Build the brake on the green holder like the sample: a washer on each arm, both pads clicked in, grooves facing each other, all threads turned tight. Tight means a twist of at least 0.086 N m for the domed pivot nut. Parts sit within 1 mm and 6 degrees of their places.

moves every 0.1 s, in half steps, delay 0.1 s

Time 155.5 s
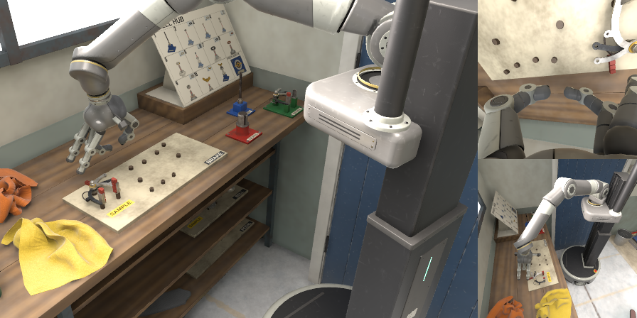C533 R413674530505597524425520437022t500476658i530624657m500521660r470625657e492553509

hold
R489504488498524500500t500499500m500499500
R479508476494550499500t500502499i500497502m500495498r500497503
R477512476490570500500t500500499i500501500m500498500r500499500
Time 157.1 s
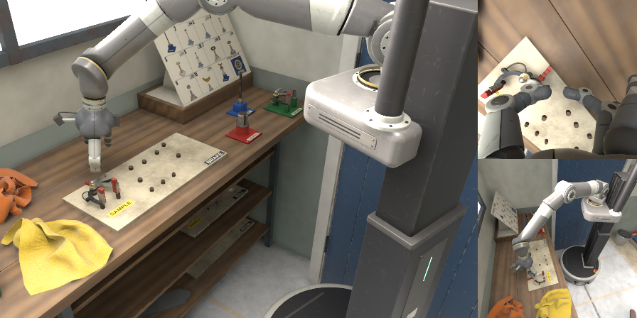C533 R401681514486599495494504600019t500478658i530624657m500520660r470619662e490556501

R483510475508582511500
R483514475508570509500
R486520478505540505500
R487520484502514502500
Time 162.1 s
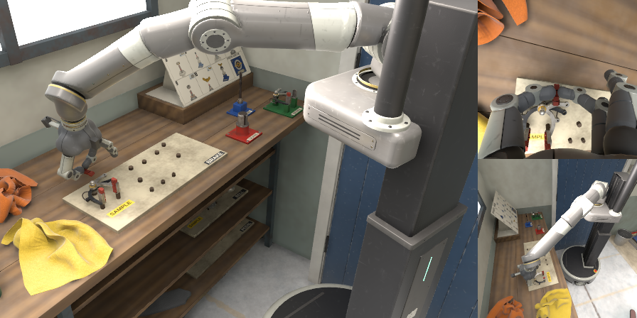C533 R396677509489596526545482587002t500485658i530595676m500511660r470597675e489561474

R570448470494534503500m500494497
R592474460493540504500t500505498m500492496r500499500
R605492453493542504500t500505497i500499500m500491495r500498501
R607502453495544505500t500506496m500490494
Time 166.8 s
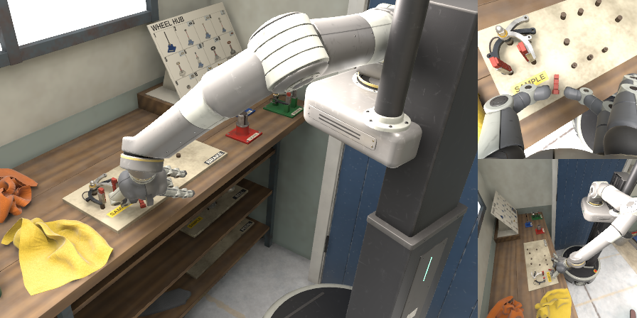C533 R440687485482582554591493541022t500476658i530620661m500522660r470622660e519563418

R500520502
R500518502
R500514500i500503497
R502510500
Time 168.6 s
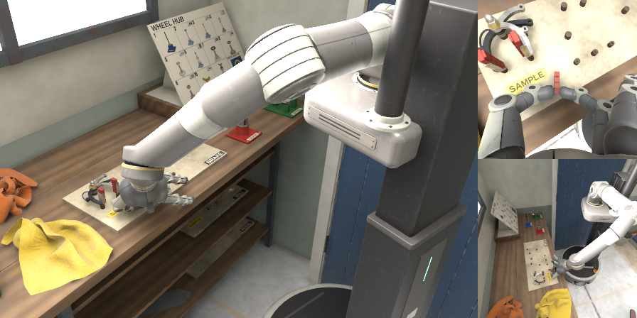C533 R440691485483582554592493540007t500482658i530620661m500513660r470620661e518568418

Ri500496503r500496503
Ri500494504m500494497r500497502
Ri500494504r500498501
Rt500504498i500493505r500499501
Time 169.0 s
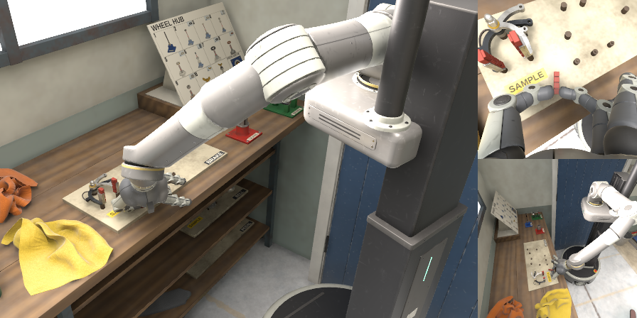C533 R440691485483582554592493540007t500482658i530614665m500513660r470611668e518568418

R498490502t500505498i500492505m500492496r500499501
R499474504t500506497i500492505m500491495
R508462521498496498500t500505498m500492496r500499500
R519456543493490497500t500504498i500495503m500494497
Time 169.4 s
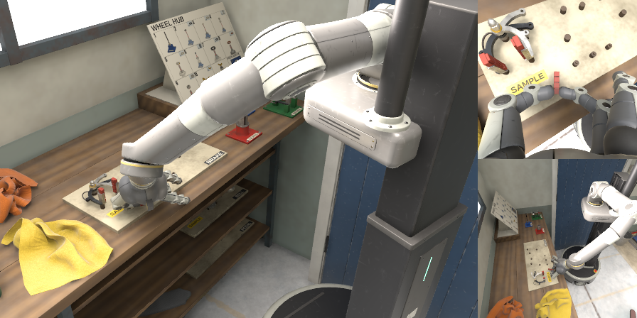C533 R440688486483583554591493540007t500482658i530605672m500513660r470609670e518562419

R521462557486484492500i500496502
R521476555481476487500m500492496r500495503e457400592
R518484549479472486500t500505497i500497501m500491495r500493504e455406613
R517486548477470486500t500507496i500497501m500490494e456412631
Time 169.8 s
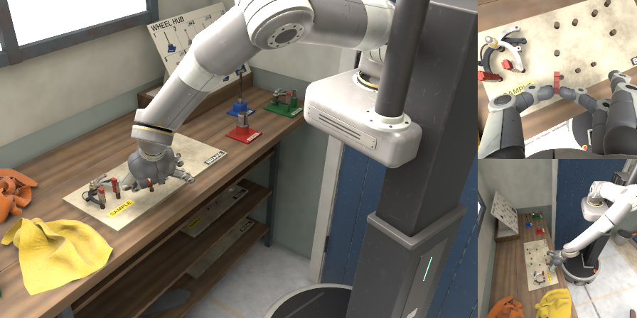C533 R444681496481588544585492552007t500482658i530600674m500513660r470607670e512546431

R515486546476468482500i500497501m500489494r500496502e463424642
R513488546478466480500i500496502m500488494r500497502e470442640
R513490544477466478500t500508496m500488493r500497501e478462627
R516492548476462472500e481480622
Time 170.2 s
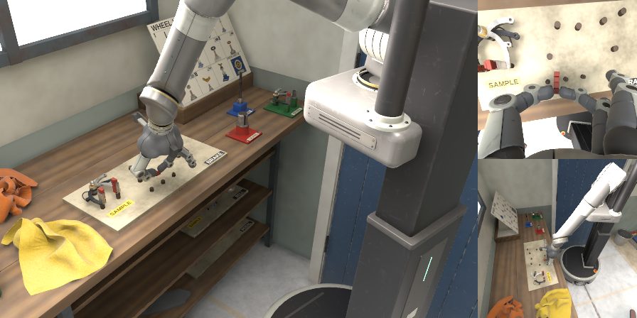C533 R448679507486597522566492575007t500482658i530596676m500513660r470600674e503528466

R517494556475456466500e483498620
R517494564476450462500r500497501
R519496568479446455500
R521500567484442450500
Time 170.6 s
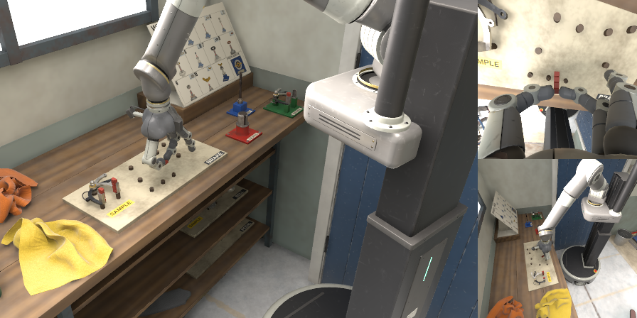C533 R452677519508600504534493594007t500482658i530595677m500513660r470597675e498532489

R521504565490442447500
R521504567498444447500
R521506565504442448500
R523508563510442449500
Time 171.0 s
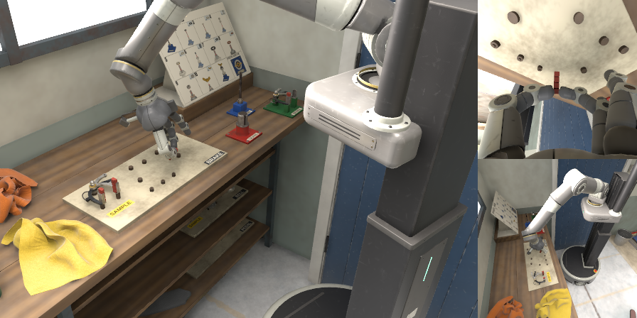C533 R456677532539592508493495600007t500482658i530595677m500513660r470595676e493545495

R524510559517442450500
R524512560521444453500
R527514566524448459500
R530516568522456469500
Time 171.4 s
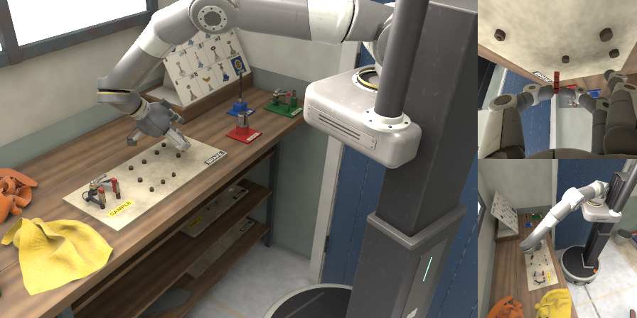C533 R463679549561567542446496584007t500482658i530595677m500513660r470595676e487568488

R526518562517472482500
R519520547511486492500
R509522527t500506496i500499500m500491495r500499501
R502518508t500505497m500492496
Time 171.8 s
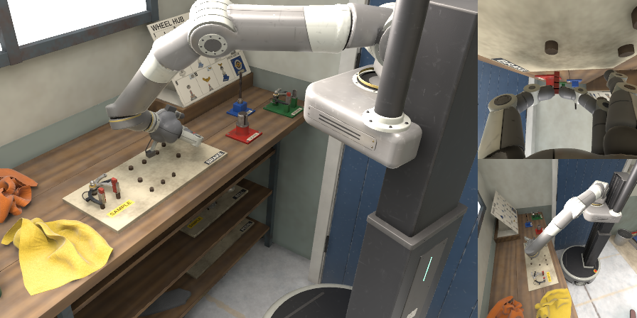C533 R467682561560555559432496573007t500482658i530595677m500513660r470595676e487574486

R502510502t500504498m500494497r500499500
Ri500502499r500501499
Rt500505497m500492496r500501499
Rt500506497i500501500m500491496
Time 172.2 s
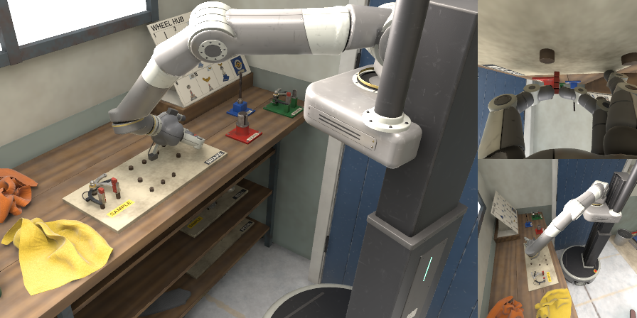C533 R468685562559554560431496572007t500482658i530594676m500513661r470595676e487576487

Rt500504498m500495497
Rt500501500i500499500m500499500r500499500
R500500500t500499500m500501500
Rt500497500m500503500
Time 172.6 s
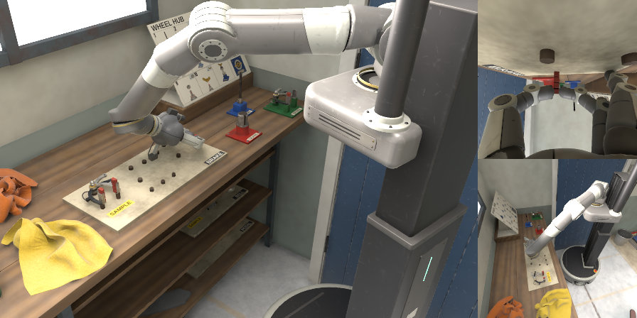C533 R468685562559554560431495572007t500482658i530595676m500513661r470595676e487576486

Rt500495500m500504500
Rt500493500i500504498m500508500r500506498
Rt500495500i500518491m500507500r500518491
Ri500518490m500505499r500517490
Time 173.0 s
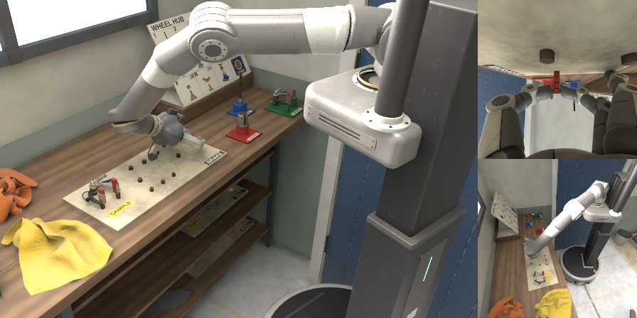C533 R468685562559554560431496572018t500477658i530597675m500518661r470598675e487577487

Ri500522486r500516490
Ri500515489r500514490
Rt500500499i500510492
Rt500501500i500504496r500507494
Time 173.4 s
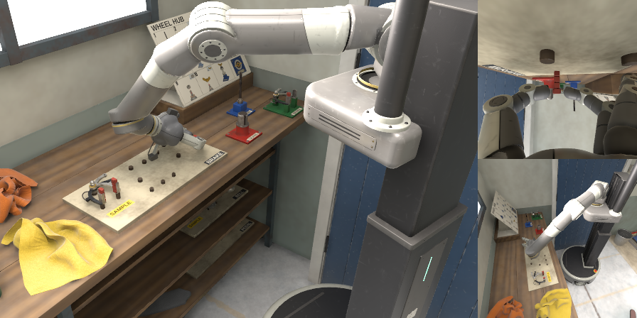C533 R468685562559554560431496572023t500475658i530622660m500522660r470619662e487577487

Rr500504496
Ri500504497
R500498502493500505500i500503497
R503498504479500518500i500504497
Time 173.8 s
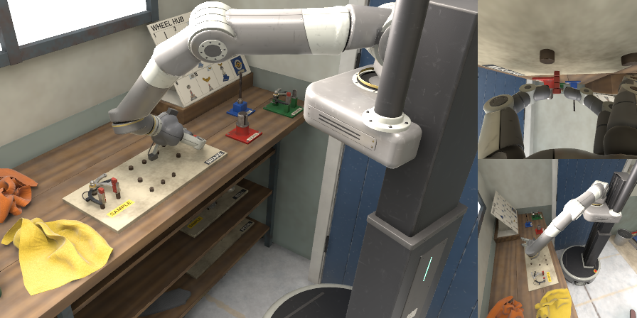C533 R468685562559555559431496572022t500476658i530623659m500522660r470624657e487575487

R505498503469502530500
R505498503465504538500
R505498503463502540500
R505498503463502540500
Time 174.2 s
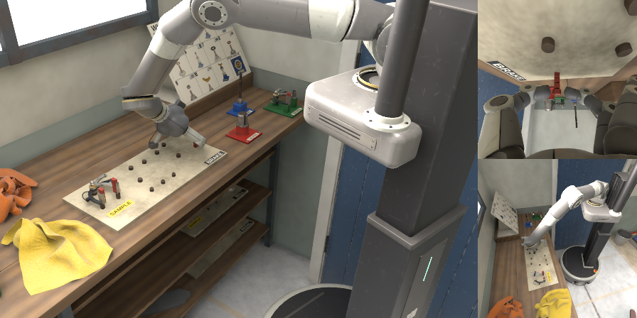C533 R468685563544579543433497574022t500476658i530624657m500522660r470624657e491552499

R505498503463504538500
R505498505463504538500
R505500507463502540500e564438610
R507500505465502539500e568454607
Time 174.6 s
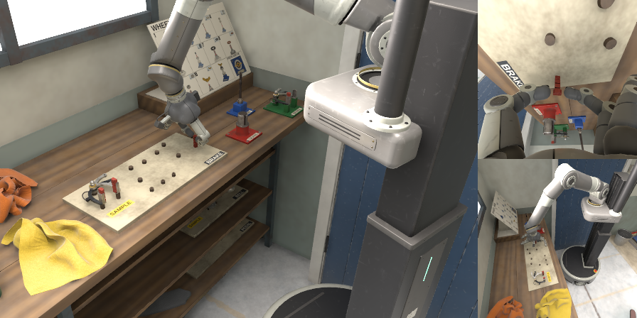C533 R468685562522595521434499575022t500476658i530624658m500522660r470624657e499538515

R505500505470502532500t500505500m500495500e564472598
R503500504483502518500
Rt500505500m500495500
Rt500504500m500495500
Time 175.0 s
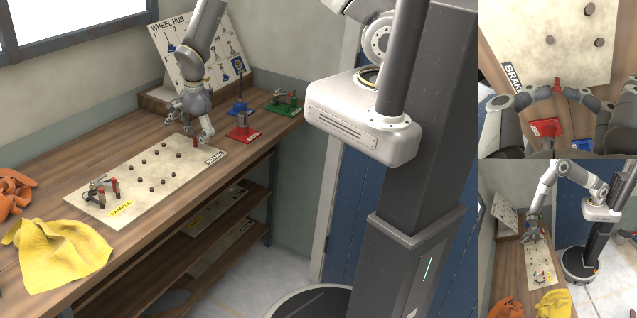C533 R469685563500600501436499576015t500480658i530624658m500518660r470624657e511531533

R500502500498500500500t500503500m500495500
R502502502t500500499i500500499m500497499r500499501
Rt500502497i500497503m500494496r500496504
Rt500505496i500493506m500490494r500493506
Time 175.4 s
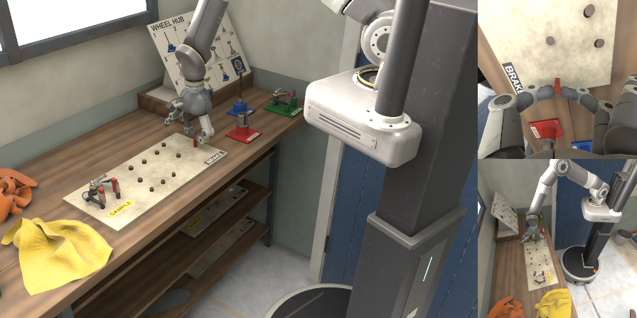C533 R469685563500600500436500576011t500481659i530623658m500516661r470624657e511532534

Ri500492506r500492506
Rt500507497i500491507m500490495r500492506
Ri500493505r500492506
Ri500493505r500492505
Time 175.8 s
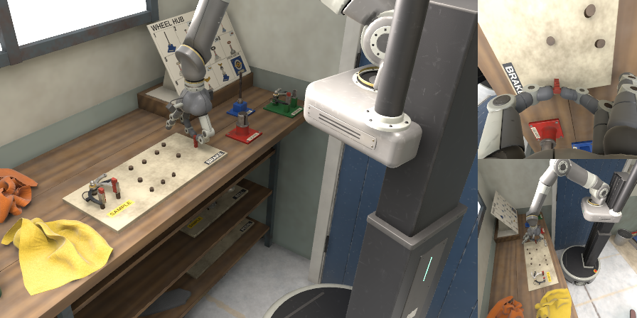C533 R469686563500600500436500576009t500481657i530614666m500514659r470616664e511532534

Rr500492505
R500494500i500496503r500492505
R502480502i500498501r500492505
R509464504i500499500r500492505
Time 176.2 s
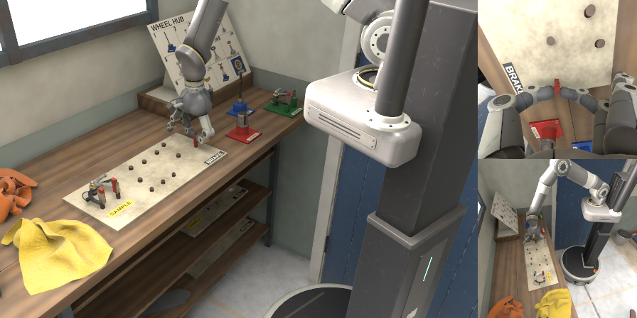C533 R469685563500600500436500576009t500482657i530607671m500514659r470605671e512530534

R529452511i500501499r500492504
R553446520
R575446530500498500500
R591448537500494500500m500490495r500498501
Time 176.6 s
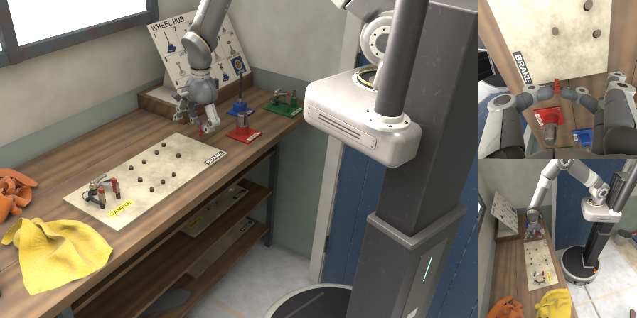C533 R477674566499600501435499576009t500482657i530603673m500514659r470596675e521519535

R601454546500492500500
R604460551500492500500
R603470555500492500500
R600478562500490500500
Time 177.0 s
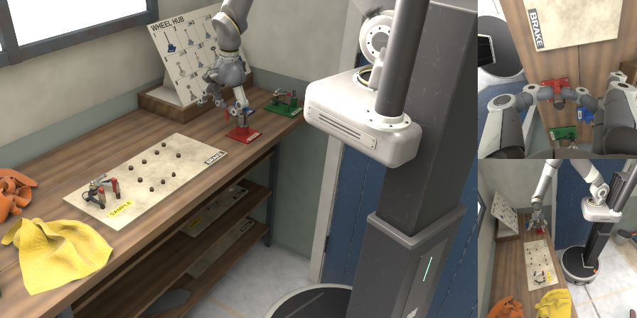C533 R499664577498600501431498572009t500482657i530603673m500514659r470595676e538509541

R597484571500490498500
R594490575500492498500
R589496578500492500500
R588500583502492500500
